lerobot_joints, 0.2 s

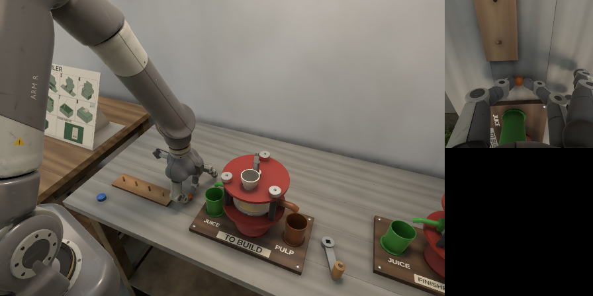R joints -20 26 -13 130 8 27 -21, 465 56 25, 3 0 -100, 99 16 3, 14, tips 0 -19 176, 30 112 167, 0 18 178, -30 111 167. Torso joints 703. Base. Camera 96 -404 658, 60 51 -61, 63 -78 -3
{"j1.pos": -20.2, "j2.pos": 25.7, "j3.pos": -13.5, "j4.pos": 130.2, "j5.pos": 7.5, "j6.pos": 27.3, "j7.pos": -21.5, "grip.pos": 9, "thumb_x.pos": 0.0, "thumb_y.pos": -19.0, "thumb_z.pos": 175.9, "index_x.pos": 30.3, "index_y.pos": 111.8, "index_z.pos": 167.4, "middle_x.pos": 0.0, "middle_y.pos": 18.3, "middle_z.pos": 178.0, "ring_x.pos": -30.3, "ring_y.pos": 110.9, "ring_z.pos": 167.3, "t1.pos": 703.2, "forward.pos": 0.0, "left.pos": 0.0, "turn_left.pos": 0.0}

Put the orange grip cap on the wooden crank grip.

{"j1.pos": -20.2, "j2.pos": 25.8, "j3.pos": -13.5, "j4.pos": 130.2, "j5.pos": 7.6, "j6.pos": 27.3, "j7.pos": -21.5, "grip.pos": 0, "thumb_x.pos": 0.0, "thumb_y.pos": -10.6, "thumb_z.pos": 173.1, "index_x.pos": 30.3, "index_y.pos": 103.8, "index_z.pos": 172.4, "middle_x.pos": 0.0, "middle_y.pos": 6.5, "middle_z.pos": 173.8, "ring_x.pos": -30.3, "ring_y.pos": 102.9, "ring_z.pos": 172.4, "t1.pos": 703.2, "forward.pos": 0.1, "left.pos": 0.0, "turn_left.pos": 0.0}
